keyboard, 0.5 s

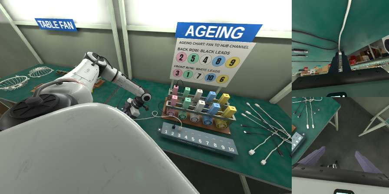R 465 279 -170, 25 97 6, 22 0 -98, 128. L -187 544 363, -72 64 -27, 35 0 -94, 11. Base. Head 52 42. Camera 561, 0 67 74, 100 0 0

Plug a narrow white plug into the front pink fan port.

L> d16 r50 w2 x11
